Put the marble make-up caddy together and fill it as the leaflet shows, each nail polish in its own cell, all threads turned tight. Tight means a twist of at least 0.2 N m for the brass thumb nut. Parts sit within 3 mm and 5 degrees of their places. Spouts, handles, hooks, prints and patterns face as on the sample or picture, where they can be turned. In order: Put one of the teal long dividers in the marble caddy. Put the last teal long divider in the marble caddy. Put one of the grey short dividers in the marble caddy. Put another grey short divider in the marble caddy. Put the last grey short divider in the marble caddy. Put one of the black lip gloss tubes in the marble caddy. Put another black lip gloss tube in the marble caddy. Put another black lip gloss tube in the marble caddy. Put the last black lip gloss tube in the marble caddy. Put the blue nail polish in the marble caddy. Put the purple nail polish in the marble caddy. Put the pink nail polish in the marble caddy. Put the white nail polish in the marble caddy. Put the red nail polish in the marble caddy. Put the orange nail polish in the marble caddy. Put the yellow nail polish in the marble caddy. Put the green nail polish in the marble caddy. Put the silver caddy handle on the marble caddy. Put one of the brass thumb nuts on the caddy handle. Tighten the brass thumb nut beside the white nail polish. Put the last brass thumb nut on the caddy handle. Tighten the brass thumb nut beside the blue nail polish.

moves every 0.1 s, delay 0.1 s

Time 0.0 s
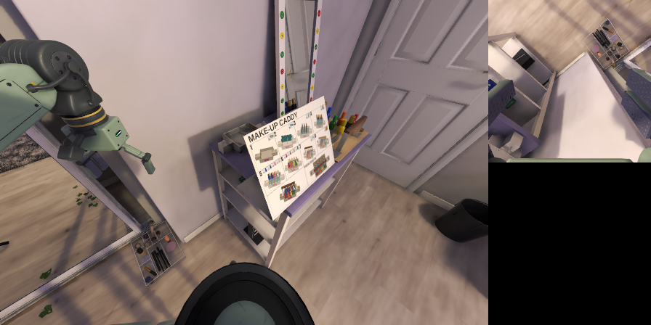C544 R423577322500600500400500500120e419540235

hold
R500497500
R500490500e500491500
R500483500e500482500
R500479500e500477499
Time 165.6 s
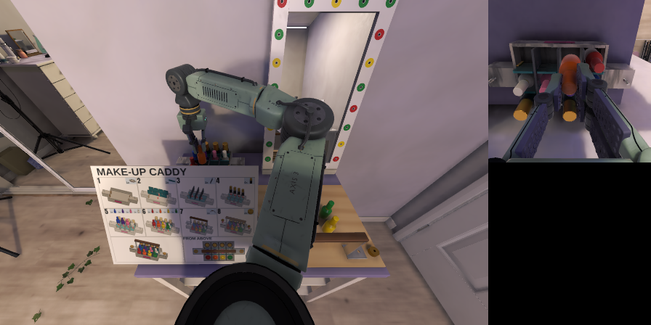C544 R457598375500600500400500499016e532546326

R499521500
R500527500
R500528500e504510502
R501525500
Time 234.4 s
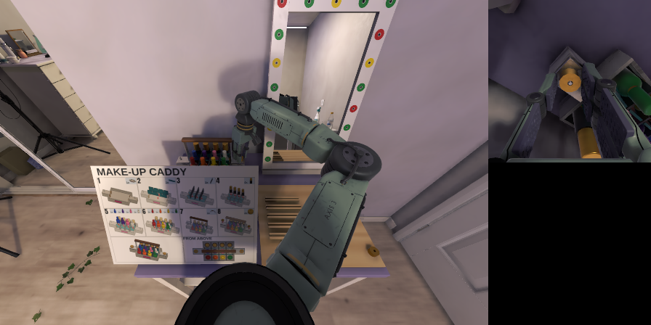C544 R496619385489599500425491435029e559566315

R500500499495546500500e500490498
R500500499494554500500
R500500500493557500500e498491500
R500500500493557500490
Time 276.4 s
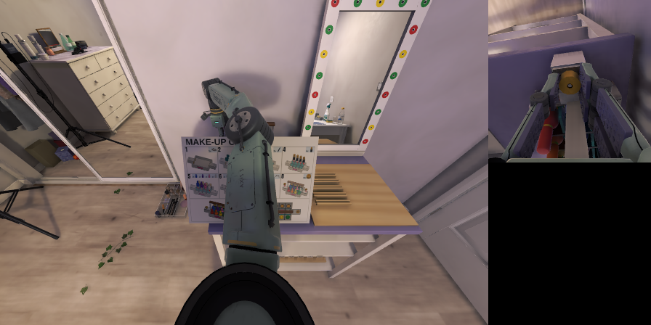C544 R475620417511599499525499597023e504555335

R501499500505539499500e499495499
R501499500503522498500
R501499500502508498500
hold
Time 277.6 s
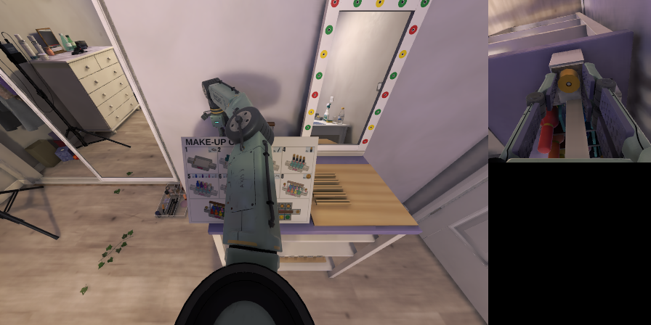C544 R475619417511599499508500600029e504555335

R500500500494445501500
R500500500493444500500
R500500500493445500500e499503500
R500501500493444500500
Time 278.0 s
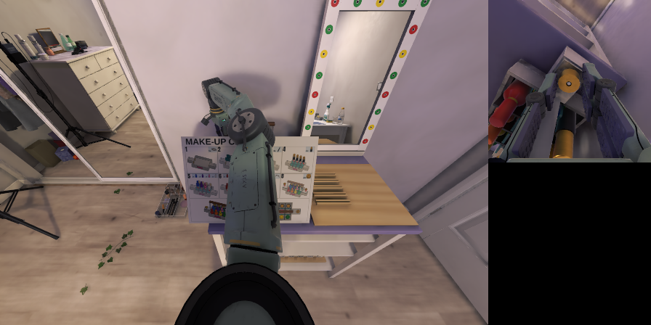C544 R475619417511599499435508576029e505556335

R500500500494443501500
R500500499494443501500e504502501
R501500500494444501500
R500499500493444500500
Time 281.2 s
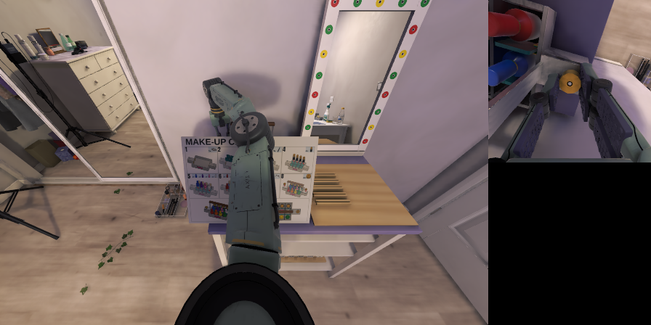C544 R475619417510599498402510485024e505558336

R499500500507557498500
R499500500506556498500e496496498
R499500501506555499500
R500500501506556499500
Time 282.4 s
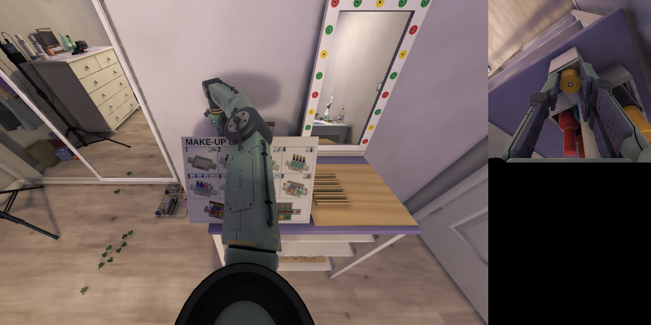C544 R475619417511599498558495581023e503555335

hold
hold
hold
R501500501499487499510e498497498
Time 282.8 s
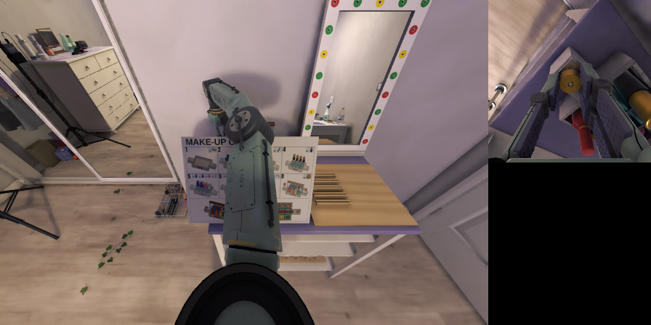C544 R475619417510599498573494568023e504555335

R501500501498472499506
R500500501496457499500
R500500500495449500500
R500500500494445500500e501502501
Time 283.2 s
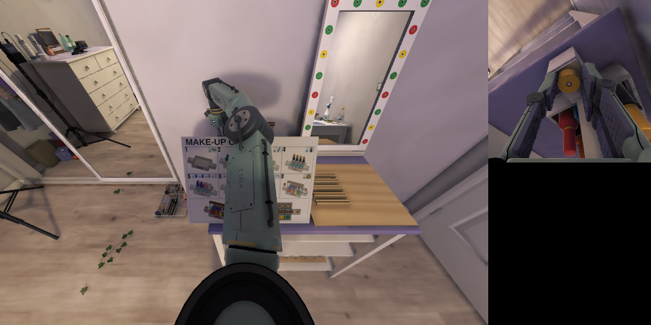C544 R475619417511599499546496589030e503555335

R500500500494443500500
R499500500493443500500
R500500499493444501500e502503501
R500500500493444501500
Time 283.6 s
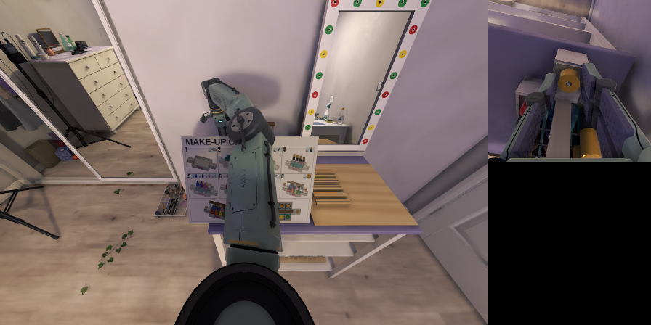C544 R475619417512599499470504595029e504556335

R500500500494444501500
R499500500494444500500e501502500
R500500500494445500500
R500499500494445500500e500501501
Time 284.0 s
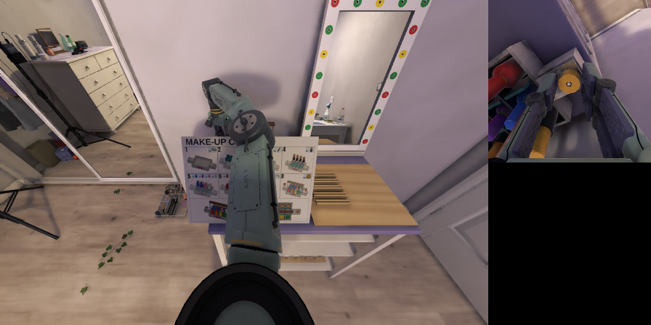C544 R475619417511599499411510545029e505557335

R501500500493445501500
R500500500493443501500e500501500
R500501500493443500500
R500500500494443500500
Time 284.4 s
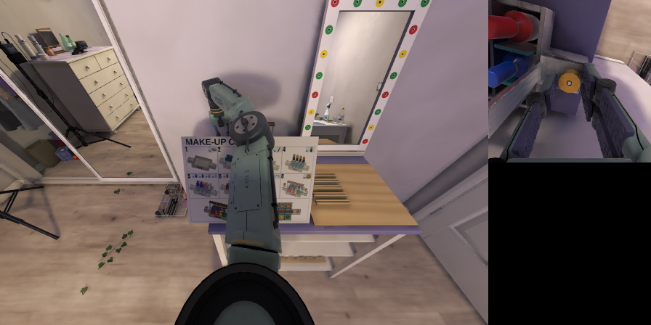C544 R475619417511599499406510469029e505558336

R500500500494444501500e503501500
R501500500494444501500
R500500500493443500500
R499501500493443500500e498503500
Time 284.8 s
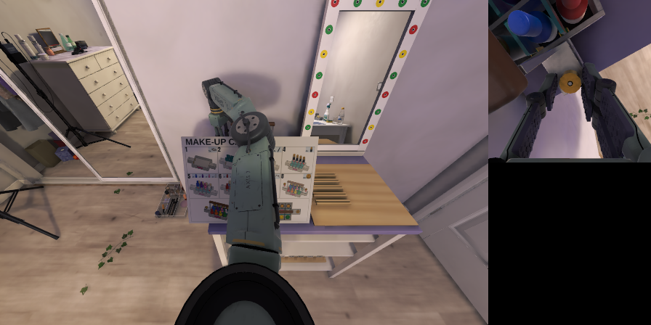C544 R475619417511599499456504410029e506559336

R499500500494445501500
R500499500495453501500
R501500500496462500500
R499501500497478500500
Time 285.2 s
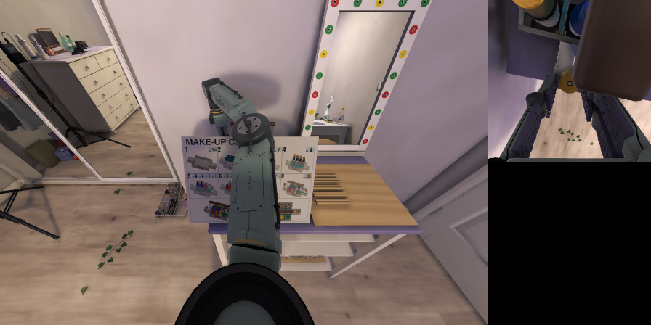C544 R475619417511599499529496404029e507560336

R500500500499492500500
hold
hold
R500501500501513500487
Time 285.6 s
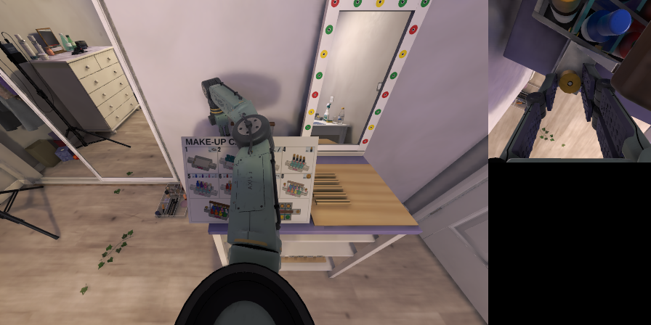C544 R475619417511599499547494412029e506560336

R500501500503528500500e498496500
R500500500505542499500
R500499500506551499500
R500499500507556499500
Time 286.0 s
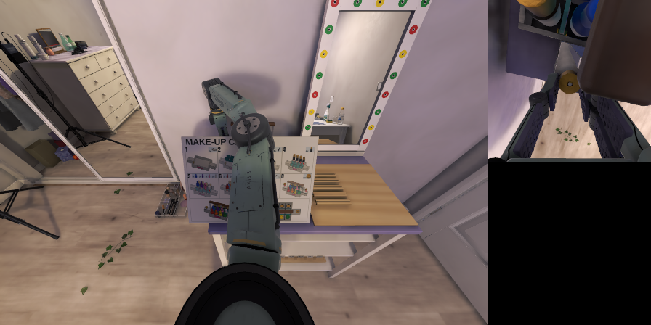C544 R475620417511599499516497401024e506559336

R500499500507557500500e500496500
R500499500507556500491
R500499500507556499500
R500499500507556498500e498496499
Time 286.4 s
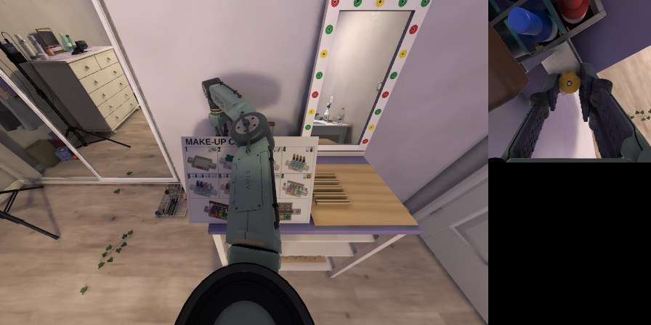C544 R475619417511599499441505419024e506559336

R500499500507556498500
R500499500507557498500
R500499500507557498500e499495499
R500499500507556498500
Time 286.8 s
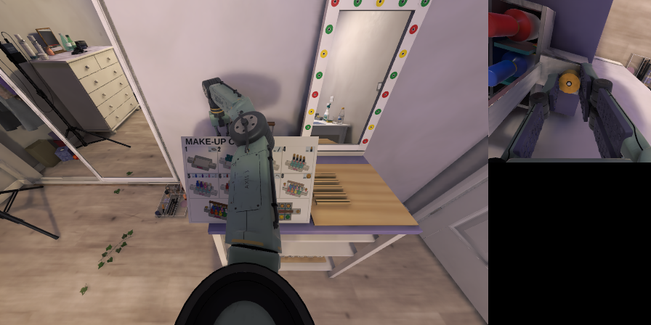C544 R475619417510599498402510485024e505558336

R500499500507557498500
R500499500506555498500e496496498
R500499500506555498500
R500499500506556499500
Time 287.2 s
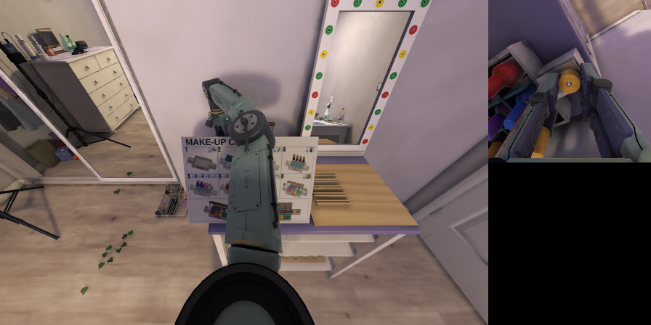C544 R475619417511599499420509560024e505557335

R500499500507556499500e499495499
R500499500507556499500
R500499500507557499500
R500500500506557499500e496498499
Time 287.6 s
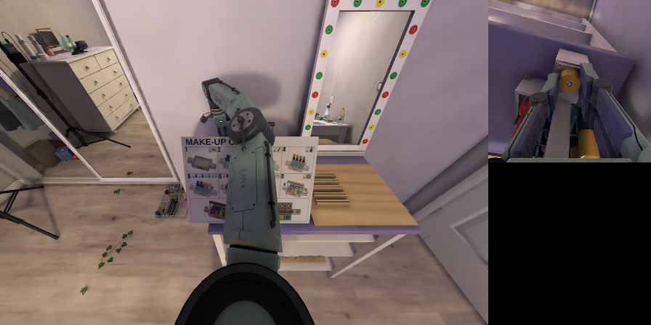C544 R475619417511599499486502599023e504555335

R500500500506556499500
R500500500506548499500
R500500500506537499500
R500499500504521499500e501493498
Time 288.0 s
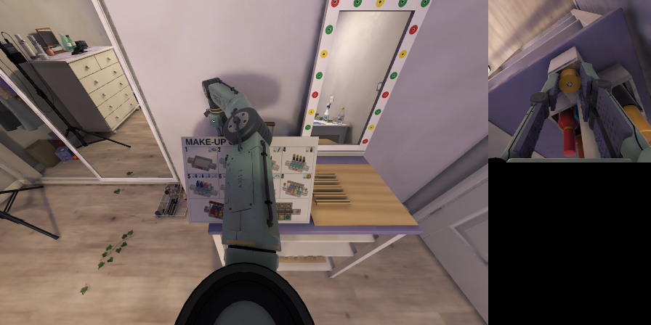C544 R475619417511599498558495581023e503555335

hold
hold
R500499500501500499500
R500499500501498499510
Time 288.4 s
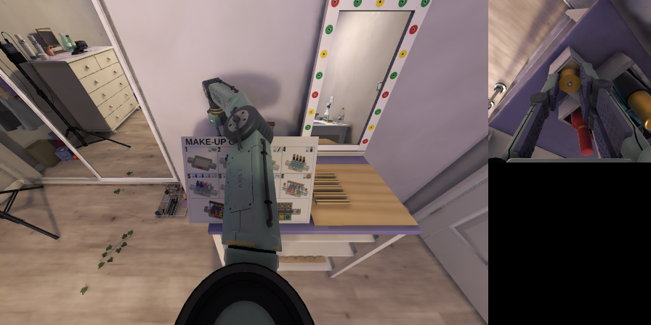C544 R475619417511599498572493569023e503554335

R500499500499487499506
R500499500498473499500
R500501501496459500500
R500501501495449501500e503502501
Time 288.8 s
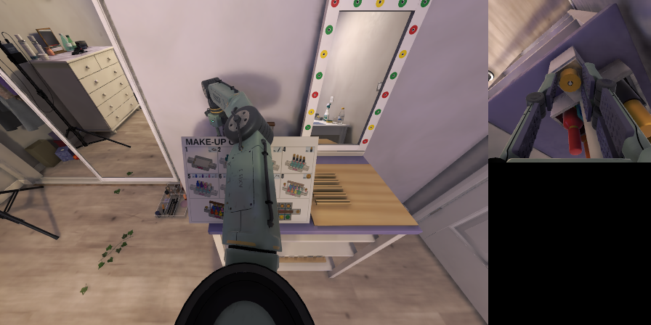C544 R475619417511599499553495585030e503554335

R500501500494445501500
R500499500494444500500
R500500500494445500500e500502501
R500500500493444500500
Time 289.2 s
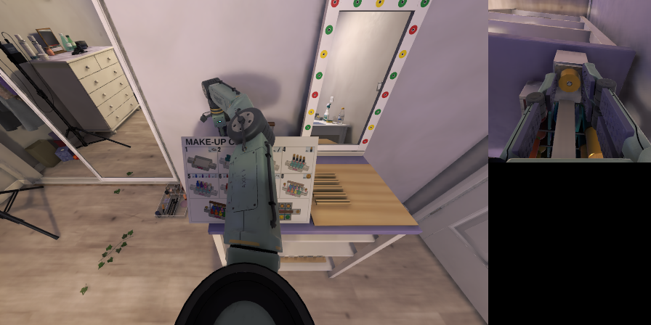C544 R475619417511599499479503598030e505556335

R500500500493445500500
R500500500493444501500e500502500
R500501500494444501500
R500500500494444501500
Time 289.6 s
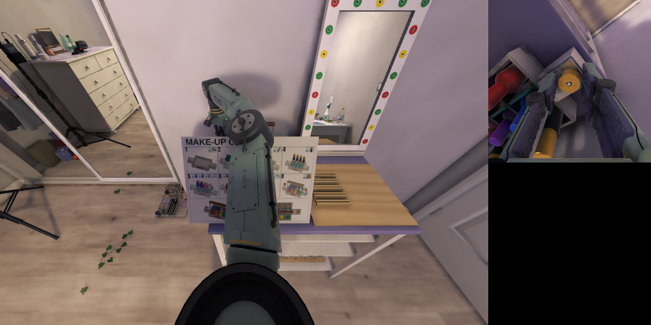C544 R475619417511599499417510555030e504557335

R500500500494443500500
R501500500494444500500e501502501
R500500500494445500500
R500500500493444500500
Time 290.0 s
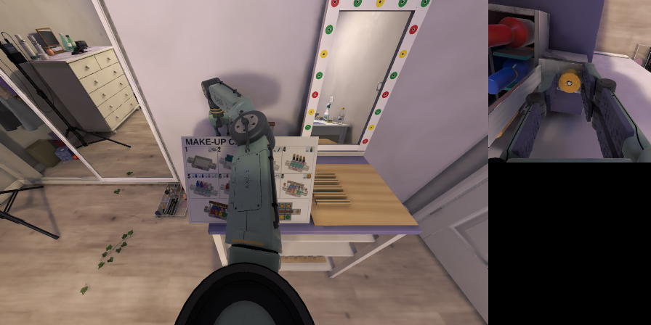C544 R475619417511599499403511478030e506558335

R500500500493445501500e499501501
R500500500493444501500
R500499500494444501500
R500501500494445500500
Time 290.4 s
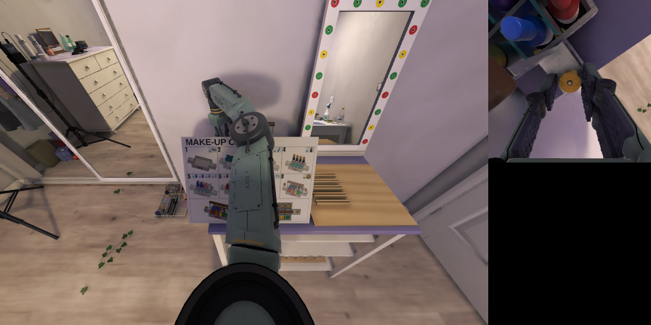C544 R475619417511599499447505416030e506559336

R500501500494443500500e500500501
R500500500494444501500
R500499500495453501500
R500500500496463500500
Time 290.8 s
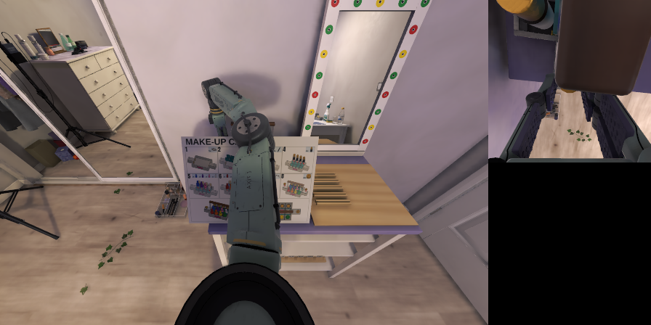C544 R475619417511599499520497402030e506559336

R499500500497478500500
hold
R500500500
hold
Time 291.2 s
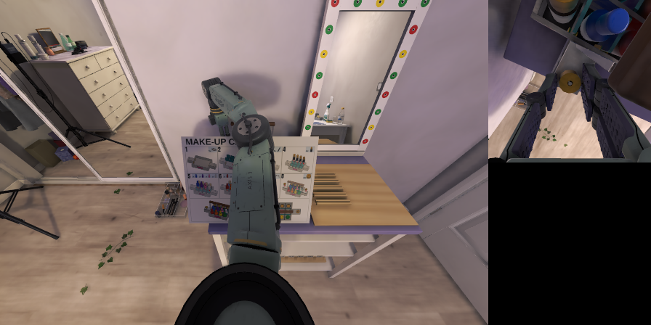C544 R475619417511599499545494411030e506560336

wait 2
R500500500502513500487
R500500500503527500500e499496499
R500500500505541499500
R500500500505550499500
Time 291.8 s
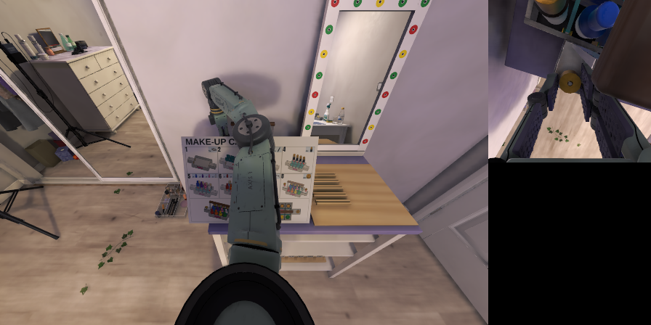C544 R475619417511599499528496404024e506560336

R500500500506554499500
R500500500506556500491e499496499
R500500500507556499500
R500500500507557499500
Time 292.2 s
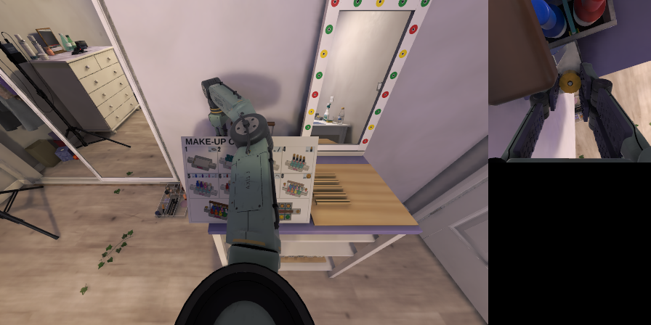C544 R475619417511599498458503409023e505559336

R500500500507556499500
R500500500507556499500e500494499
R500500500507557498500
R499500500507556498500
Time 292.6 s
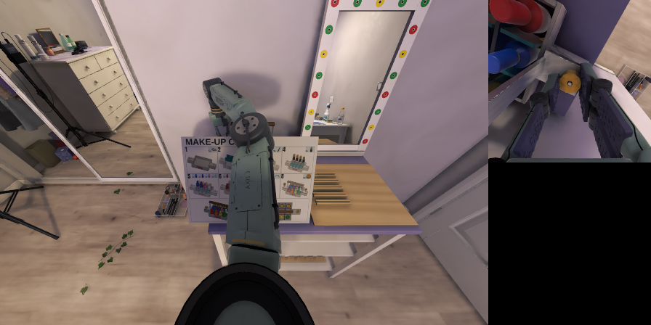C544 R475619417510599498406509467023e505559336

R499499500507555498500
R500499500507556498500e498496500
R500499501506555498500
R500499501506557499500e495495499
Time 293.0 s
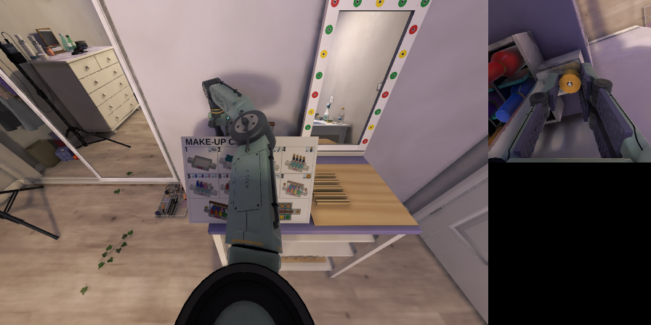C544 R475619417511599499410510543023e506557335

R500499501507557499500
R500499501507557499500
R500499501507557499500
R500500501507555499500e498496499
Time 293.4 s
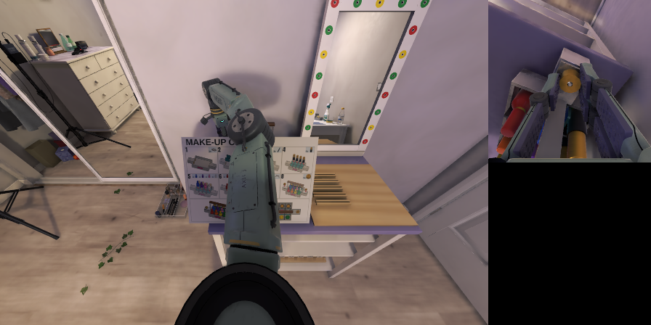C544 R475620417511599499469505595023e504556335

R500500501507555499500
R501500501507555499500
R501499501506548499500e498495499
R501499501505537499500
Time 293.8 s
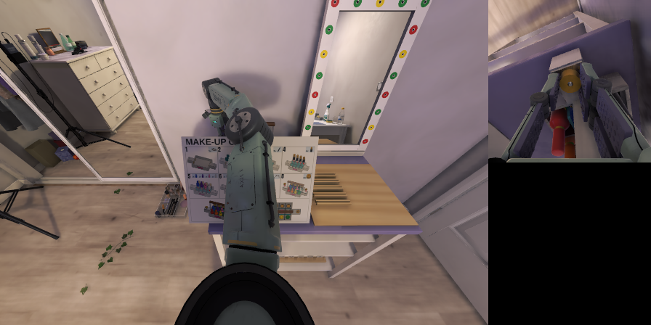C544 R475619417511599498545497589023e504555335

R501499501504522498500
hold
hold
hold
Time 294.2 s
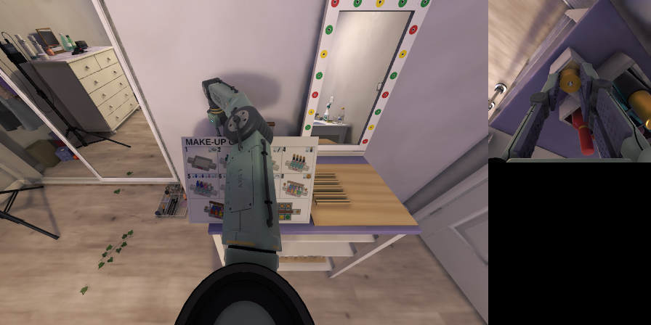C544 R475619417511599498573493568023e503554335

R501500501499487499510
R501500501498472500506
R501500501496457500500
R500500500495449500500e501500501
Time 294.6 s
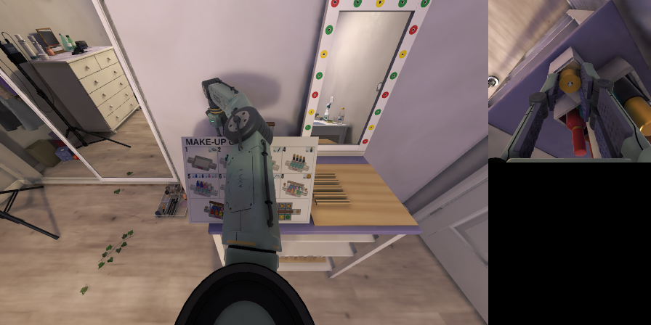C544 R475619417511599499560494580028e503555335

R499500499494444500500
R499499500494443500500
R500500500493444501500e500503501
R500501500493444501500
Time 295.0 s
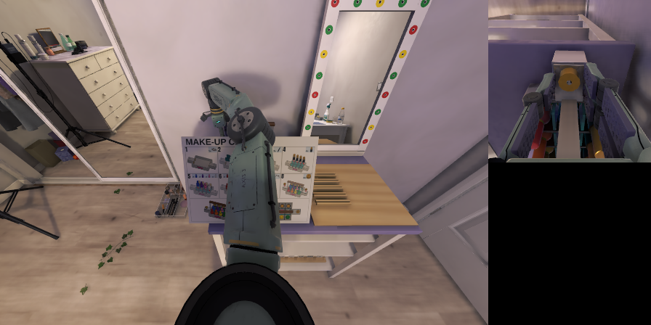C544 R475619417512599500489502599032e505555335

R500500499493443500500
R500500499494443500500
R500500500494444500500e501502501
R500500501493443501500
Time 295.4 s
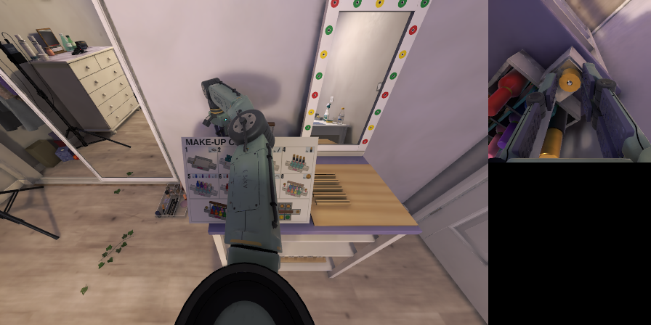C544 R475619417511599499422510562029e505557335

R499500501493444501500e498502499
R500501500493443501500
R500500500494445500500
R500500500494444500500e501501500
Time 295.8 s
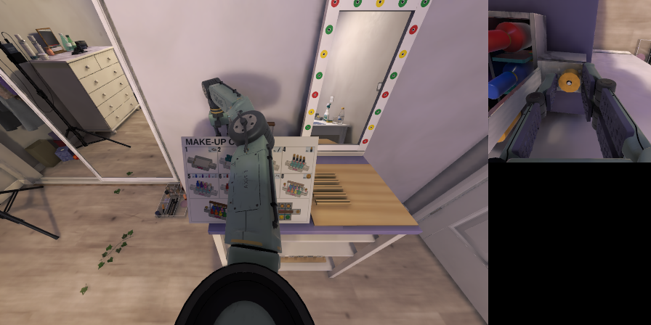C544 R475619417511599499402511486029e505558336

R500500500494444500500
R501500500493443501500
R500500499493443501500e501502501
R500501500494445501500
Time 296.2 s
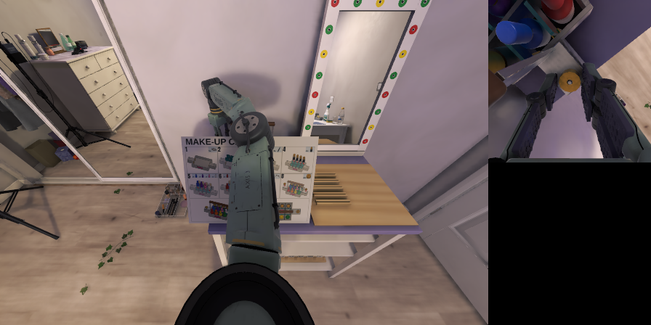C544 R475619417511599499441506419029e506559336

R500499500494443500500
R500500500494446500500e501502500
R499500500495453500500
R500500500496463500500
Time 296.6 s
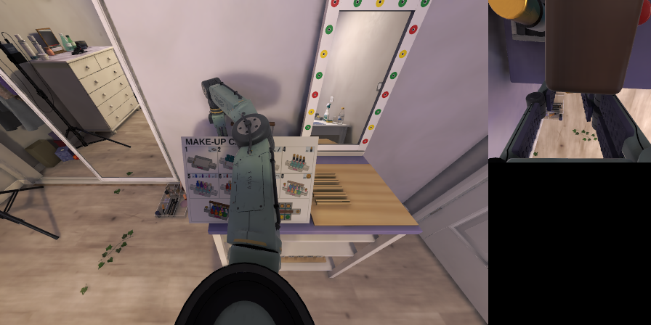C544 R475619417511599499515497401029e506560336

R500500500497478500500
hold
hold
hold
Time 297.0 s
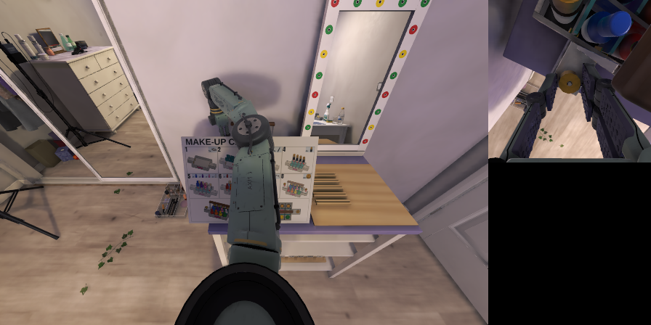C544 R475619417512599499549493413029e506560336

R500500500502513500487
R500500500503526500500e500496499
R500500500504539500500
R500500500505547500500
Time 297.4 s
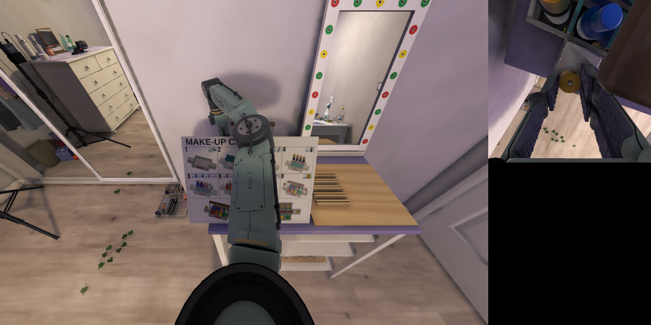C544 R475619417511599499532495406025e506560336

R501500500506553499500e499497498
R501500500506553499491
R501500500506553499500
R500499500507554499500
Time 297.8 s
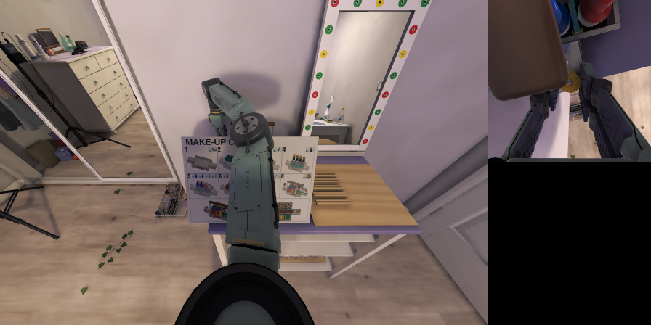C544 R475619417511599499466502406023e505559336

R500499499507553499500e502495500
R500499499507553498500
R500499500506552498500
R500499500506553498500e498497498
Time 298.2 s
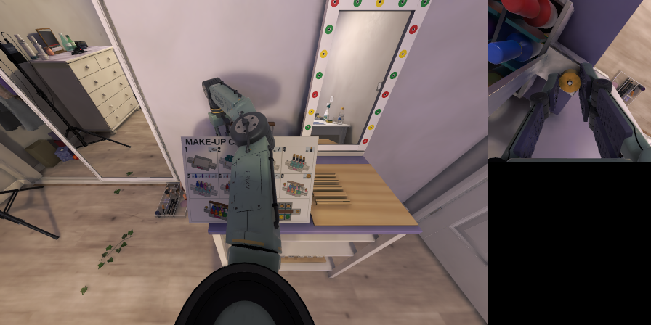C544 R475619417511599499411509455023e506558336

R500500500506553499500
R500500500507553499500e500493499
R500500500506553499500
R500500500506552499500
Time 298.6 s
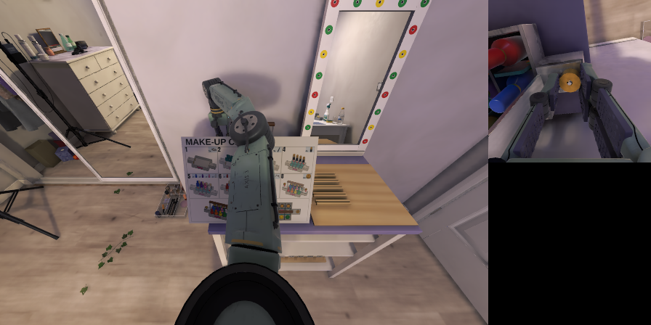C544 R475619417511599499404511528023e505557335

R500500500505544499500
R499500500504536499500e497497499
R499500500503530500500
R500500500503527500500
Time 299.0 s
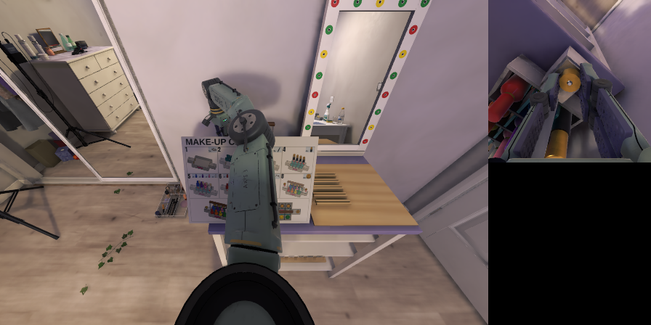C544 R475619417511599499439508579023e505557335

R500500500503525500500
R500500501503524499500
R500500501503525499500
R500500501504525500500e500495499
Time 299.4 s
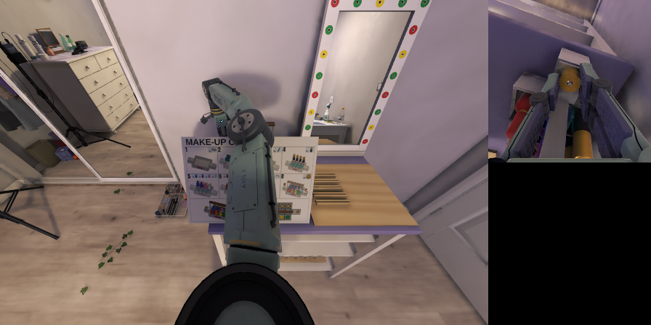C544 R475619417511599498472505596023e504557335

R500500501504525500500
R500500501504524500500
R500500501503525499500
R500500501503525499500
